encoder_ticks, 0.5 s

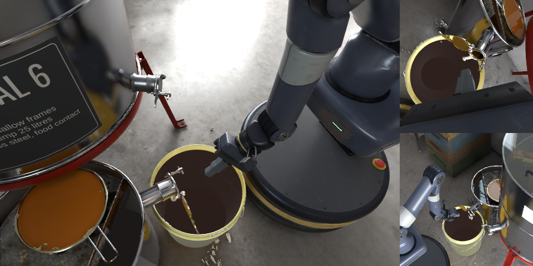R joints -8 70 114 12 -46 -67, 483 26 445, 66 -6 -75, 65 -43 62, 0. Torso joints 239. Camera 639 263 1037, -25 -51 -82, -92 39 4
1955,2848,3346,2188,1522,1291,0,239

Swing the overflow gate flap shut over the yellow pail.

1890,3004,3167,2141,1495,1036,0,239
